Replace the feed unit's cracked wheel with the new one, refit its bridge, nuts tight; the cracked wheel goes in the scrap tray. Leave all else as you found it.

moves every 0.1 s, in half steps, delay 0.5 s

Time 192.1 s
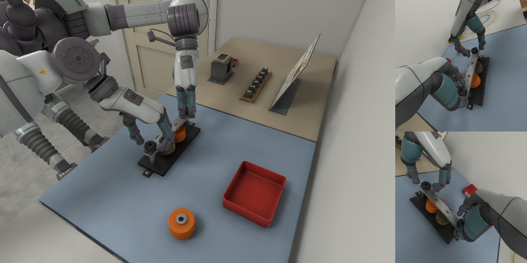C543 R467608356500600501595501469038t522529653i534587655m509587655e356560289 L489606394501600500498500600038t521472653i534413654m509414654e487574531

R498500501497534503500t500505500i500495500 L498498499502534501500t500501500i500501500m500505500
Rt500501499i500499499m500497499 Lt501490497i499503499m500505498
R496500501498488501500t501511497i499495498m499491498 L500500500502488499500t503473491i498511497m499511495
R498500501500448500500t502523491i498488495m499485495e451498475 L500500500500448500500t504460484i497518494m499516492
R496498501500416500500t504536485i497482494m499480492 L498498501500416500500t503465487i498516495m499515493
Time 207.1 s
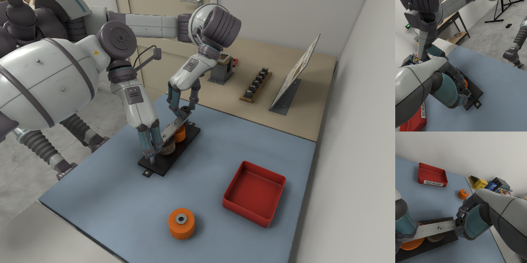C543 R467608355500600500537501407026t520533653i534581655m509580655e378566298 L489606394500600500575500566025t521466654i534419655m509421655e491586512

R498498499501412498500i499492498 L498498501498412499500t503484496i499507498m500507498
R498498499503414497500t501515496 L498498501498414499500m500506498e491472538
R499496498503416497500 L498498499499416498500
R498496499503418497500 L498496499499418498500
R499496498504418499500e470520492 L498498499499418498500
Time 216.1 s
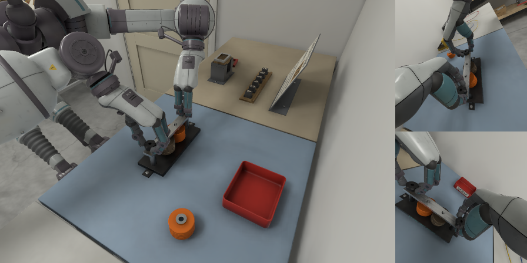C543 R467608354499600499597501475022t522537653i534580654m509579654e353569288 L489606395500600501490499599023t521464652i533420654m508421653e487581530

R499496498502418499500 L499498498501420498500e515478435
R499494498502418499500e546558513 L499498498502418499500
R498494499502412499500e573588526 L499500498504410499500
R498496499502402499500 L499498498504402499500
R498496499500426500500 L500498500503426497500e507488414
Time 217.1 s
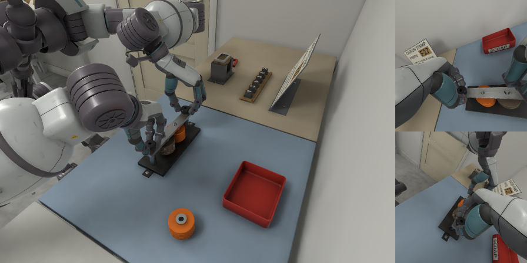C543 R467608354501600501528499596022t520538653i534580655m509580655e364588292 L488606394500600499400500494023t520464653i533421654m508421654e493572502

R496494499500486500500t500499500i501500500m500501500 L501498502500484500500t500501500i500500501m500499500e498458492
R498496499500488500500i501500500 L500498500502486499500i500499500e498454494
R498496499498498501500i500501500 L498498501502498501500m500499500e498466501
R498500501498534501500t500499500m500500499 L498502501501534502500t501500500i500499500m500499500e495470539
R498500501498576501500t500498500i499502500m500501499 L500500500501576502500t500502500i500498500m500498500
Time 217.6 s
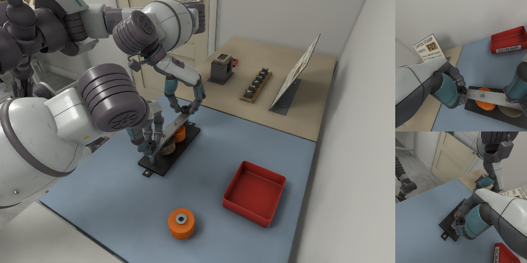C543 R467608354500600500523500597023t520537653i534581655m509580655e366588293 L488606394500600499401500488023t521464653i533421654m508421654e493570500

R496498501500596500500t500494500i500505500m500505499e417472469 L499496502500594500500t500506500i500495500m500494500e488506604
R499500502502594499500t501494500i499506499m500505499 L499498504498594501500i500495500e487532602
R501500502501590498500 L501500502496588501500t501503500
R502504501499586498500i499501500m500501500 L504504501499584502500i500498500m501499500
R502502501499582498500m500499500e477470492 L502502501499582502500
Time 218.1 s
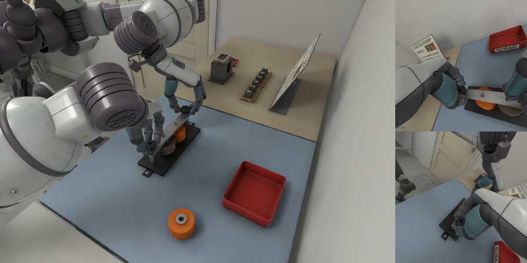C543 R467607354499600499542501591027t520535653i535583655m509584655e361587291 L489606394500600501400500509028t521467653i534419655m508419654e492562507

R501502502501582498500e493466496 L501500502497582503500
R499500502499582498500 L501500502497582503500e490520536
R501502502499580498500 L504500501499580502500
R502500501499580498500 L504500499499580502500
R502502501498582501500e562482517 L502502499499582502500
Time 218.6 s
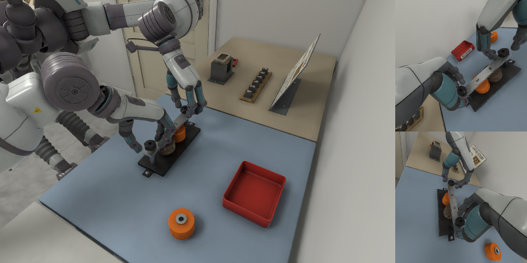C543 R467608354499600500595501531038t521530653i533588655m509588654e349580287 L488606394500600502438499579038t521472653i534413654m509413654e488569528

R502500501498582501500 L502500499499582502500t500499500e510554459
R503500503498586501500t500503500i500496500m500497500 L502500499499586502500t500495500i500503500m500503500e514578431
R502500501498596501500t500506500i500493500m500493500 L502504499501594502500t500492500i500507500m500507500
R504500501496588501500t500510500i500490500m500491500e593482543 L501502498501586502500t500495500i500510500m500509500
R502500501496558501500t500503500i500495500m500496500e560466532 L501500498501558502500t500496500i500504500m500504500
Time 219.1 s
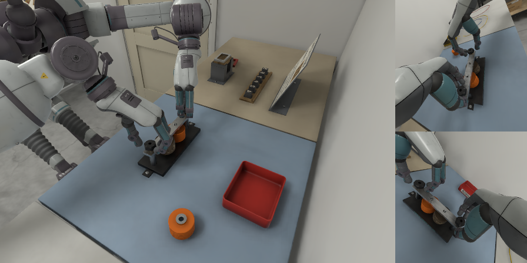C543 R466608354499600501591501458037t521530653i533587655m509587654e357574289 L489606394501600501509499600038t521472653i534413654m509413654e488574531

R501498502496528499500t501498500i500501500m500496500e526460515 L498500499502530501500t500499500i500501500m499500500
Rt502505499i500497499m500498499e506468505 Lt500491498i499503499m499501499
R500500500498480501500t502512497i499493498m500496498e476462491 L500500500502480499500t501485496i499507498m500505498
R500500500500440500500t502513497i499492498m500495498e434472470 L500500500500438500500t501482495i499508498m500507498
R498498499502412499500 L496498501500412500500t502482495i499509498m500507498
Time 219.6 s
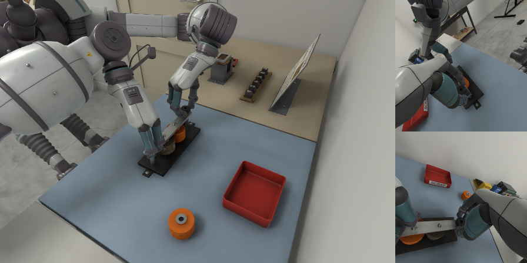C543 R467607355500600501540501408025t520534653i534580655m509580654e377569298 L489606394500600499572501569026t522466654i534419655m509420654e491586514

R496498499501406498500t502513497i499493498m500495498 L496498501499408498500
R498498499501410498500t502515496i499492497m499493497 L498498499498410499500m500508497
R498498499501414498500t501515496i499490497 L498498499498414499500
R498498499503414497500 L498498501498416499500e494472527
R497496497503416497500 L498498499499418498500
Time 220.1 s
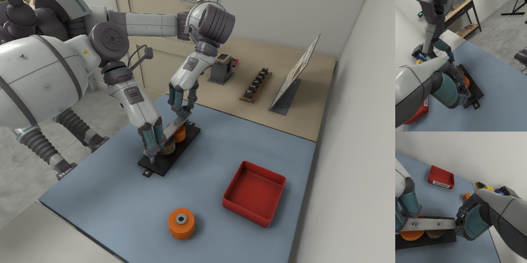C543 R467608355499600500574501433023t522536653i534580655m509579654e367563293 L489606395500600501538499593022t520464653i534420655m509421654e489584522

R497496497504418499500 L498498499499418498500
R499496498504418499500e477516494 L498498499499418498500
R499496498504418499500 L498498499499420498500
R498494499501420498500 L499498498501420498500t505482495i498508497e515478441
R499494498501420498500e534546508 L499498498501420498500
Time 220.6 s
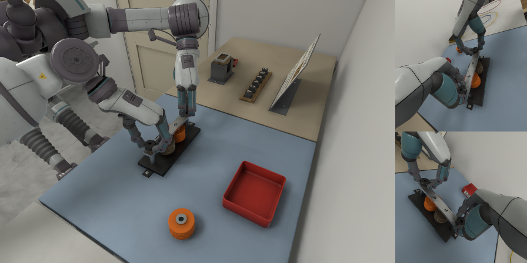C543 R467608354499600499600501506022t521537653i534580655m508580654e349570287 L489606395499600501460499592022t520464653i534421655m509421654e487578531

R499494498502416499500e560580519 L499498498501416498500
R499494496502406501500e585578530 L499498498504406499500
R499494496501408502500t501509497i499493498m500495498 L499496498504406499500t503488497i499506499m500504499e511478392
R498494499500434500500t501502500i500498500m500498500 L499496498504434499500t500497500i500501500m500501500e504464425
R498494499498466501500t500499500i500501500m500500499 L498496501504466499500t501500500i500499500m500499500e500452465
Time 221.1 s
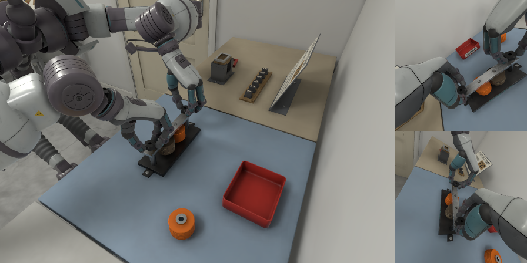C543 R467608354500600499574500567022t521537653i534580655m508580654e350577287 L488606395499600499412500547022t521464653i534421654m509422654e490574519

Rt500499500m500500499 Lt501500500e498460486
R498498501498514501500t500499500m500500499 L499498498502512499500i500498500m500499500e496458514
R498500501498556501500t500499500i500501500m500500499 L499500498502556499500t500501500m500499500e494470561
R498498501498590501500t500496500i500504500m500503500e424476471 L498498501500590500500t500503500i500496500m500496500
R499500502500598500500t501494500i499506499m500505500e418470471 L499500504498596501500t501505499i500495500m500493499
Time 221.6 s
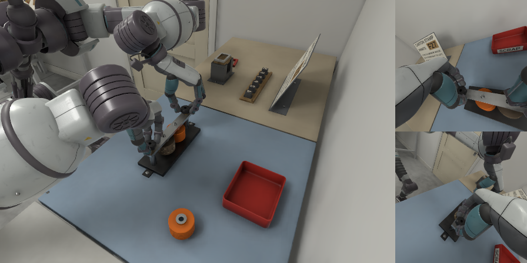C543 R467608354500600501518499598024t521536653i535581655m508582655e366588293 L488606394500600499401499483025t520466654i534420655m509421654e492567500

R501500502502592499500i499505499m501504500 L501500504498590501500m500493500e487538594
R500504500501586498500i499502500m501502500 L502502501499586502500t501502500m500496500
R500504500501584498500 L502502499499584502500i500499500m500500501
R501502502501582498500m500499500e482462495 L502498501497582503500
R499500504499582498500i500499500 L502500501497580503500
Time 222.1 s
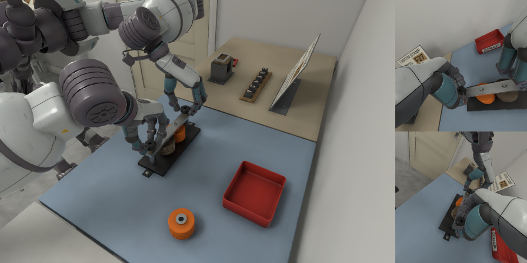C543 R466607354499600499565502576032t521532653i534585655m508586654e355583289 L488606394500600501406500535033t521469653i534416654m509416654e490562516

R499500502498582499500 L502500501499580502500
R502504501499582498500 L502502501499582502500e498518507
R504502501499582498500 L504502499499582502500
R502500501498580501500e567478521 L504500499499580502500e509542474
R501500504498582501500i500498500m500498500 L502502499499582502500t500497500i500502500m500503500e513576446
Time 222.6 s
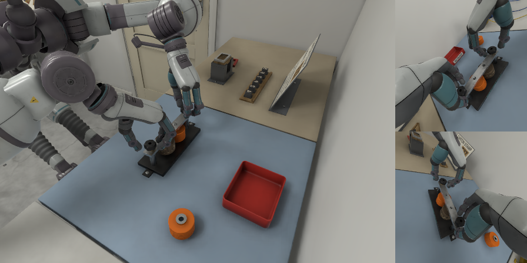C543 R466607354499600500600501509037t521530653i533587655m509587654e349576287 L488606394500600501457499590037t521471653i534413655m509413655e487570531

R503500503498592501500t500504500i500495500m500495500 L500502500501590502500t500494500i500505500m500506500e516572422
R502502501496596501500t500507500i500492500m500492500 L502504499501596502500i500509500
R502500501496572501500t500509500i500495500m500496500e574476536 L501500498501574502500t500495500i500505500m500506500
R502500501496542501500t500502500i500498500m500495500e541460523 L499500498503542503500t500496500m500506500
Ri500499500m500499500e516460512 L498498501502516501500t500499499i499502499m500501499
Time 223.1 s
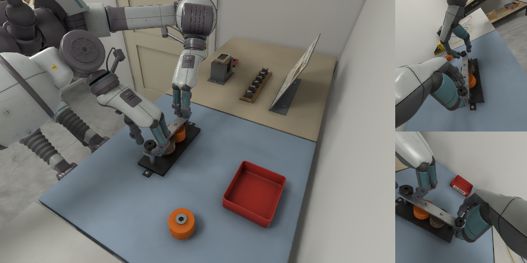C543 R466607354500600501579501439036t521530653i533587655m509587654e363572291 L489605394501600500531500595036t522471653i534414655m509414655e489580526

R500500500498498499500t502508498i499496499m500496499e494464500 L498500501502498499500t500493498i499506499m500503498
R500500500499460498500t503515496i499492498m499495497e454466481 L498500501502460499500t501487496i499508498m500505497
R498500501500422500500t503516495m499494497 L498498501500422500500t501487497
R496498501501408498500t503517496i499491498m500493498 L499498502499408498500t501485496m499505498
R498498499501408498500 L498498501498408499500t502484496i499508498m499506498e486476569
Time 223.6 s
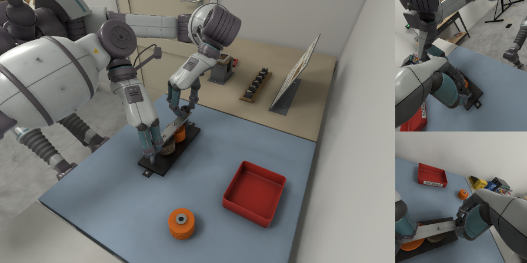C543 R467607355499600500536501407026t520534653i534581655m509580655e378565298 L489606394500600500575500566025t522466654i534420655m509421655e491586512

R499498498501412498500 L498498501498412499500t503484496
R498498501504414499500i499490497 L498496501498416499500
R498498499504414499500 L498498501498416499500
R498498499503416497500 L498498501499416498500e501476498
R498498501503418497500 L498498501499418498500
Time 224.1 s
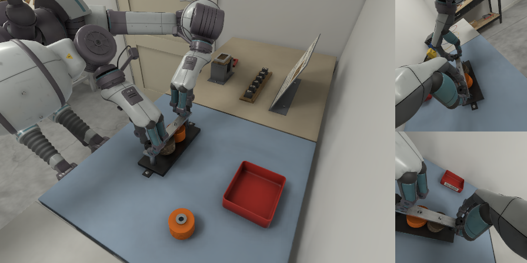C543 R467607354499600499584500446023t522536653i534580655m509578654e360564290 L489606394500600501522499598022t520464653i534422654m509422654e488583526

R498496499504420499500e489518497 L498498499499420498500
R498496501502420499500 L498498499499420498500e513480448
R498496501502420499500e523528506 L498496499501420498500
R498496501502418499500e550562514 L499496498503418497500
R498496499502410501500e572586524 L499498498504410499500
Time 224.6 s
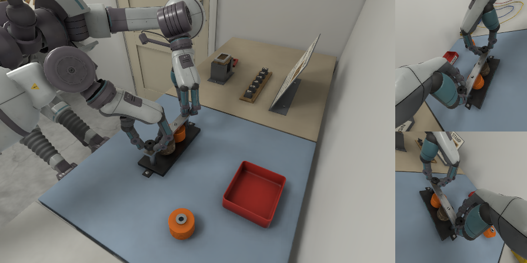C543 R467607354500600499598500521023t522537653i534581655m509579655e347571286 L489606395499600500447499585022t520464653i534421655m509421654e488577529

R498496499501402502500 L499496498502402499500
R498496499500426500500 L498496501503426497500t504484495i498508497e507488414
R496496499501466502500 L498496501503466497500
hold
Rt503514496i498489497m499491496
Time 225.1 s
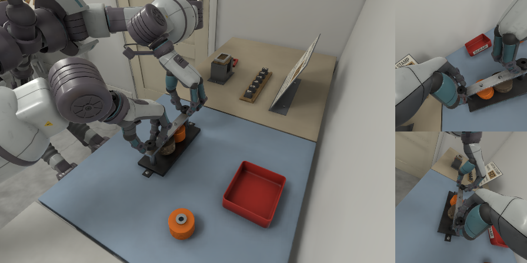C543 R467608354501600500555500583023t521537653i534581655m509580655e356583289 L488606394499600499403499523022t520464653i534422655m509421654e492573512

Rt503512496i498490497 Lt503485496i499507498m500505498
R496496499498494501500t501506499i499496499m500496499 L498496501502494499500t501493498i499503499m500502499e500482492
R496494499498486501500t500500501i501500500m501500500 L498496501500484500500t500501500i500499500m500499500e498462488
R496494499500488500500t500499500i500501500m501501500 L500496500500486500500e498458492
R496496499500498500500i500501500m500501500 L500496500500498500500e497462503
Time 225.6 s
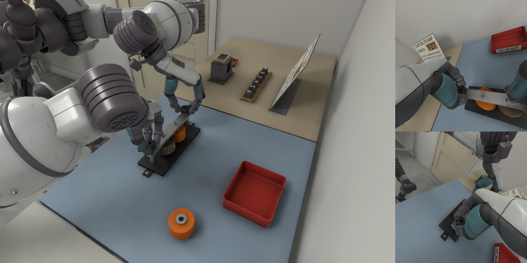C543 R467608354500600501524499597022t520537653i534580655m509580655e365587292 L488606394500600500400500490022t521464653i534422654m508422654e493572501

R498498499498534501500i500501500 L498500501501534502500t501500500i500499500m500499500e493462540
R498500501498576501500t500498500i500502500m500501500 L498500501501576502500t500501500i500498500m500498500
R496498501500596500500t501494500i500506500m500505499e420476470 L499498502500594500500t500505500i500494500m500493500
R499502502502594499500i499505499m500505498 L499500504498594501500t500506500m500492500
R502502501502590499500i499503499m500504498 L502500501498590501500t500503500i500496500
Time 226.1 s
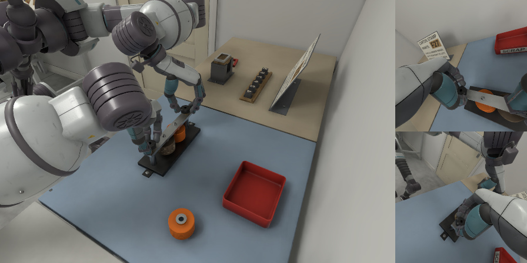C543 R466607354500600501517499598026t520536653i534582655m509583656e366587293 L488606394500600500401500483026t521467653i534420654m509421654e492564500

R502502501501586498500m500501500e464472490 L504500499496586501500m500498500
R501502502499584498500t501499501m500499501e475464493 L502502501497582503500m500501500
R499498502499582498500e493462498 L501500502499580502500
R499498502499582498500i500499500 L501500502499580502500
R501502502499582498500 L502502499499582502500
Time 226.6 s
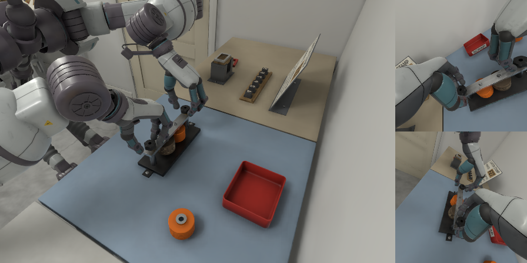C543 R466607354499600500581501559037t521530653i534588654m509588654e351581287 L488606394501600502418500557038t521472653i534414654m509412654e489566522

R504502501499582498500e545480511 L504500499497582503500
R502502501498580501500 L504502499499580502500
R502500501498580501500t500501500i500501501m500499500 L502500499499580502500e510556459
R502500501498588499500t500505500i500498501m500496500 L502500499499586502500t500497500i500503500m501503500e514582431
R504500501498596501500t500506500i500494500m500492500 L502504499501596502500t500493500i500507500m501507500
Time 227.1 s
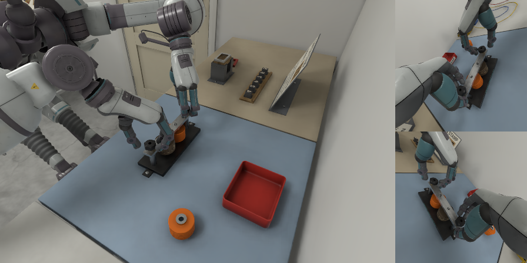C543 R466607354499600500599501487037t521529654i533587654m509587655e351574287 L488606395501600501479499598037t521471653i534414654m509413654e487571532

R505500503498586501500t500506500m500494500e588480540 L502504499501588502500t500490500i500510500m500510500
R502500501496558501500t500505500i500494500m500494500e557462530 L501500498501558502500t500497500i500504500m500505500
R498498501496530501500t500500499i500495500m500499500e529460518 L498500499502528501500t500501500i499501500m500501500
Rt501502499i500498500m500499499e509466508 Lt500496499i499503499m500501499
R500498500498482499500t501508498i499497499m500496498e476464491 L500500500502482499500t501488497i499506498m500504498
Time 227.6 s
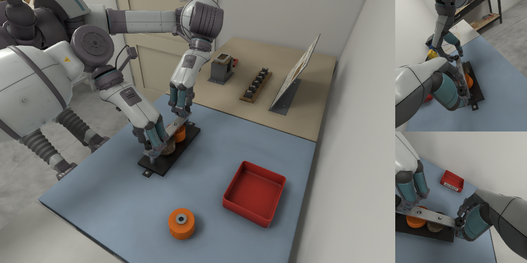C543 R467607354500600502560501420030t522533654i534585655m509583655e370570294 L489606395501600500555500584032t521468653i534417654m509416654e490585520

R500500500499440498500t501514497i499495498m500493498e434476470 L501500502502440499500
R498498501502412499500t501515497i499494498m500494498 L499498502499410498500t501488497i499507498m499506498
R498496499501406498500t502516496i499494498m500494498 L496498501498406499500t501487497i499508498m499507498
R499498498501410498500t501516496i499492498m500492497 L498500501498410499500t502485496i499509498m499508497e486476563
R499498498501412498500t501517495i499491497 L498500501498414499500t502484496
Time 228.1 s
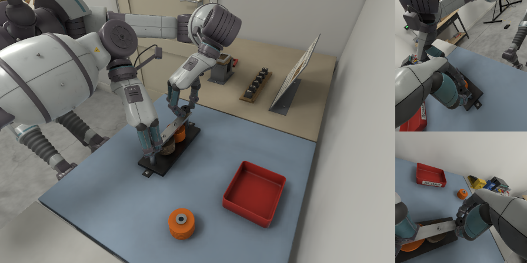C543 R467607355500600500541500409025t521534653i534580655m509579654e376561298 L489606394500600500572500570024t522465653i534420654m509421654e491586513

R498496499503414497500 L498498501498416499500
R499496498503416497500 L498498501498416499500
R499496498504418499500m499491496 L498498501499418498500i498508498e504478493
R499496498504420499500 L498498501499418498500
R499494498504420499500e493518498 L498498501499418498500
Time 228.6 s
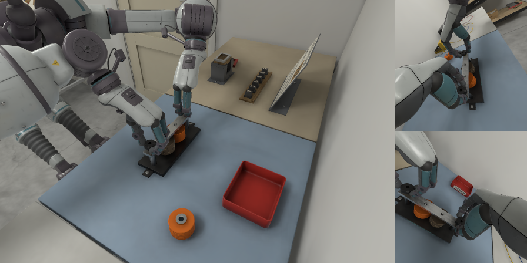C543 R467607354499600498595501468022t521537653i534580655m509579655e354565288 L489606394500600501498499600022t521464653i534422654m508422654e488581530

R498494501504420499500 L498498501499420498500
R498494501502420499500e534544508 L498498499501420498500e517478426
R500494500502416499500e560582517 L498498499502416499500
R499492498502404499500e590602533 L498498499504404499500
R498494499500406500500t501510498i499494499m500494498e593574538 L498498501503406497500t501489497i499506498m500505498e509480395
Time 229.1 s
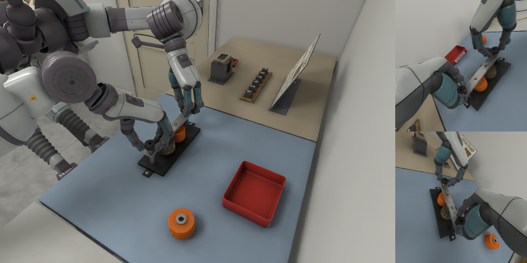C543 R467608354499600499591501542022t521537653i534581654m509579655e347571286 L489606395499600500429500571022t521464653i534421655m508421654e489576526

R498494499500434500500t500502500i500499500m500498500 L498498501503434497500t500497500i500501500m500501500e504462432
R496492501498468501500t500499500i500501500m500500499 L499496502504466499500t501500500i500499500m500499500e499454463
R496494501m500500499 Lt501500500e498462486
R498498501499514502500t500499500i500501500m500500499 L498500501502512499500i500499500m500499500e496462514
R500500500499556502500t500499500 L500500500500554500500t500501500i500499500m500499500e493468565
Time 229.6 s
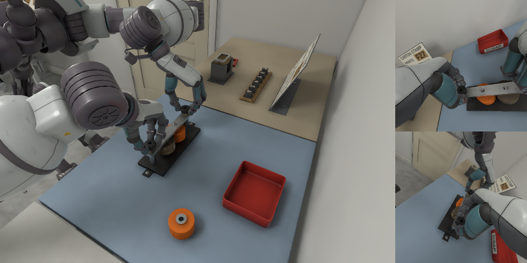C543 R467608354501600500531499595022t520538653i534581654m508580655e363590292 L488606394499600499400499497022t521464653i534421655m508422654e492571504

R498500501501590502500t500496500i500504500m500502500e419476468 L498498501500590500500t500503500i500496500m500496500
R497498503500596500500t501494500i500506500m500505500 L499498502498596501500t500506500i500493500m500493500
R499502502499592498500i499506500m501505499 L501500502498592501500i500495500
R502504501501588498500i500502500e451476484 L504500501497588503500t500502500
R502504499501584498500i500499500m500500499e465468488 L502502501497584503500
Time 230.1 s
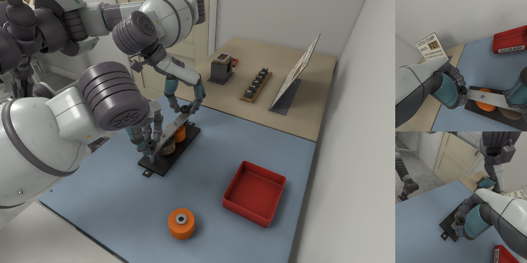C543 R467607354499600500534501594027t520536653i534583655m508583655e364589292 L489606394500600501400500500026t521466653i534419655m508420654e492561505

R500500500501582498500t500499500m500499500e484464495 L502500501497580503500
R499498504499582498500 L502496499496580501500
R501502502499582498500 L502500499498582501500m501500500
R502504501499582498500e536482508 L502502499499582502500
R502502501499582498500 L504502499499580502500
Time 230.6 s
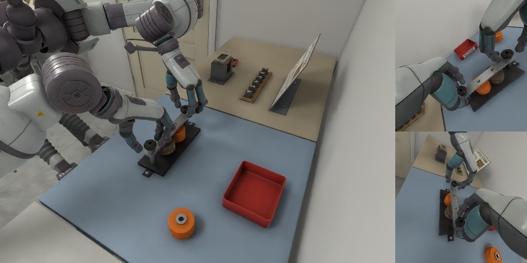C543 R466607354499600500592501538038t521530653i534588655m509588654e349582287 L488606394500600501433499574038t521471653i534413655m508413654e488567527

R502502501498580501500 L502500499499580502500e508544472
R503500503498582501500t500502500i500497500m500498500 L502500499499582502500t500497500i500503500m500502500e513574446
R503500503498592501500t500505500i500494500m500495500 L502502499501590504500t500494500i500506500m500505500e516574422
R502502501498596501500t500508500m500492500e597484543 L502504499501596504500m500508500
R504500501496574501500t500504500i500494500m500495500e571464535 L501500498501574502500t500495500i500506500m500505500
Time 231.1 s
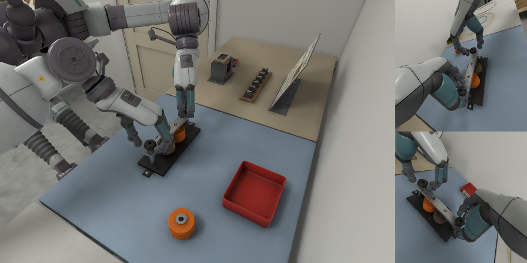C543 R466607354500600501594501465037t521529653i534587655m509587654e356577289 L489606394501600501501499600038t521471653i534413655m509413654e487573531

R501500502496542501500t501500500i500494500m500495500e538448522 L499498498500542500500t500496500i500501500m500501500
Rt502502499i499498499m500499499e511458507 Lt500498499i499503499m500501499
R500500500498498499500t502509498i499497499m500497499e494462500 L498498501502498499500t501492497i499506498m499504498
R500500500500462500500t501514497i499494498m500495498e456466480 L499500498502460501500t502485496i499508498m499507498
R498498501500422500500t500511497 L500498500500422500500t502484496i499508498m499508498
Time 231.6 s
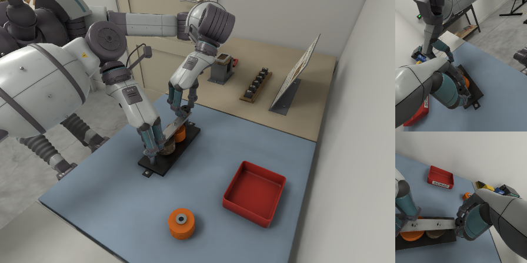C543 R467607355500600501543501410026t520534653i534581655m509581654e377572297 L489606394500600499570500571026t521466653i534418655m509419654e491586514

R498498499501406498500t501512497e406510460 L499496502499406498500t501484496i498508498
R498498499501408498500t501513497i499493498m499494498e406532460 L498498501499408498500t501484496i498509498m500507498
R498498499503412497500t502515496i498492497m499493497 L498498501498412499500
R499502498503414497500e423528475 L498500501498416499500i499510497
R499498498503416497500t501516496i498490497m500491497 L498498501498416499500
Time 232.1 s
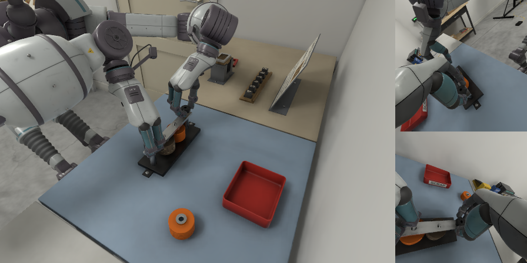C543 R467607355499600500561501421023t521536653i534580655m509579654e370563294 L489606394500600501553499585023t522464653i534420655m509421654e490585519

R497498497503418497500i499491498m500492497 L498498501499418498500
R499500496504418499500 L498500499499418498500
R501500496504420499500e486520496 L498500499499420498500e510480465
R499498498504420499500 L500500500499420498500
R499498498502420499500 L498498501501420498500
